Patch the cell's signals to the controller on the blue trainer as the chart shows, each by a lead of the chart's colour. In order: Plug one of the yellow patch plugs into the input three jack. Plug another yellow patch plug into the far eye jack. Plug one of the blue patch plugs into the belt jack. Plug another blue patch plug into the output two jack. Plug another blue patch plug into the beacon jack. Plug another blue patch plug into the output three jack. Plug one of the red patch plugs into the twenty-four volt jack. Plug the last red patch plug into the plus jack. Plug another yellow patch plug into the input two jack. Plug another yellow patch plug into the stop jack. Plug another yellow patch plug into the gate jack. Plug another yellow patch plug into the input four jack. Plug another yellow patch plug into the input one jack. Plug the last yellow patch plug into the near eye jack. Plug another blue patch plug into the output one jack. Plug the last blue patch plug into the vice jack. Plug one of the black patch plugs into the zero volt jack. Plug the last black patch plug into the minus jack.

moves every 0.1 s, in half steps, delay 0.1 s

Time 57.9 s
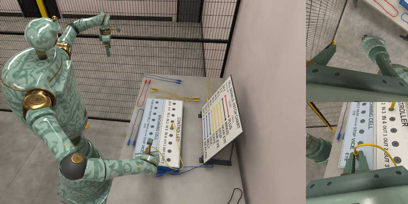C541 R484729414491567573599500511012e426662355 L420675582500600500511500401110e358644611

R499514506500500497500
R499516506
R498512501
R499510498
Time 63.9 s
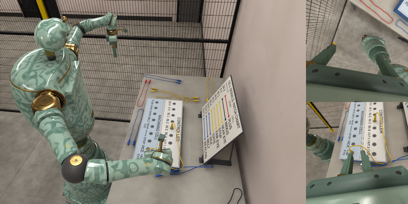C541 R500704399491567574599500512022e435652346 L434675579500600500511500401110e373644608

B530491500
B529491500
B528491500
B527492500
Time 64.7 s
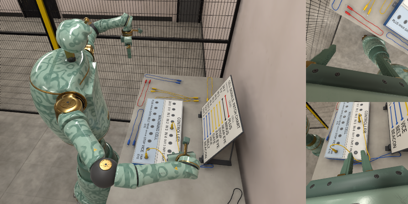C541 R522704396491567574599500512022e455652343 L456675575500600500511500401110e393644604

B507498500
hold
hold
hold
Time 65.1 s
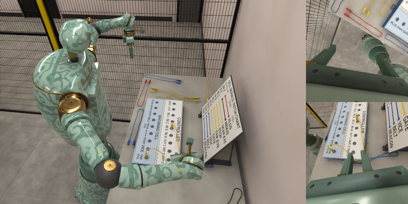C541 R524704395491567574599500512022e459652342 L458675575500600500511500401110e397644604

hold
hold
R492514499494506515495
R480528498488512533500
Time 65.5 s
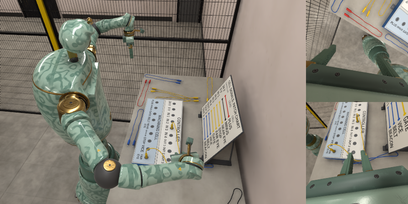C541 R524705395491567573599501511021e459652342 L458675575500600500511500401110e396644604

R475536497482518545500
R476536496476522550500
R475536497473524552500
R475536497471524551500
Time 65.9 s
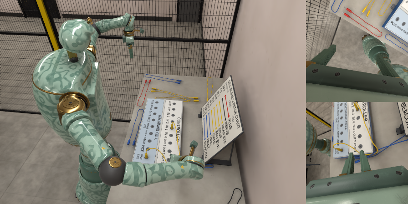C541 R519712395477572565594535495017e462653345 L458675575500600500511500401110e396644604

R475536497469524548500
R476534496466524547500
R476534496462524545500
R478534497460524542500
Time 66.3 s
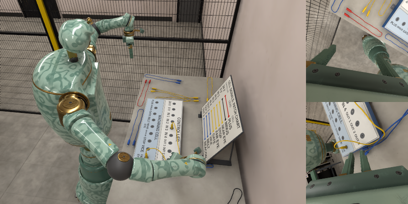C541 R514720394461575554572561468017e467654349 L458675575500600500511500401110e396644604

R478526497460526540500
R476516496459526538500
R476500496455526536500
R478486497452526533500
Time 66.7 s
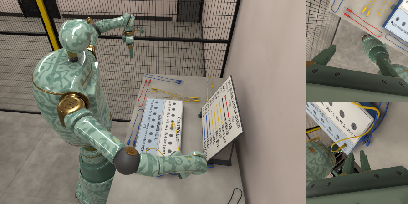C541 R509725393447575540543564437017e472655355 L458675575500600500511500401110e396644604

R478484497450526530500e516476518
R476496496450526527500
R476530496450524524500
R478564497453522522500
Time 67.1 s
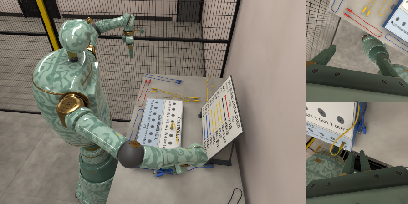C541 R504724393438574524516542411017e476651358 L458675575500600500511500401110e396644604

R486578498470514514500
R493572498487506506500
R496544498496502501500
R497514500
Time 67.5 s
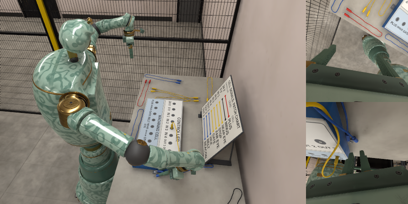C541 R501740392432572516504525403017e480661367 L458675575500600500511500401110e396644604

hold
hold
R500506500500494487503
R498514501503490475500
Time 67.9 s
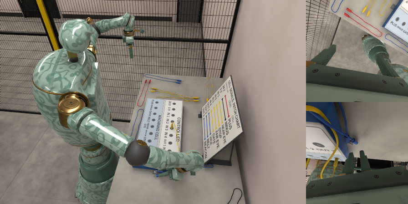C541 R501740392433573515505525403017e480661367 L458675575500600500511500401110e396644604

R497518502504490469500
R498518504504490469500
R500518503503492475500
R501518504504494482500
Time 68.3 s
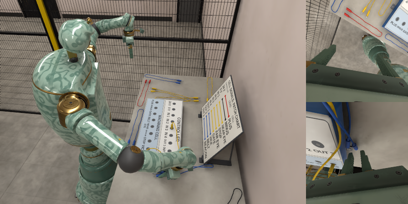C541 R501744393449585512518524405020e475658359 L458675575500600500511500401110e396644604

R499520506
R499520506
R498516504
R498510504
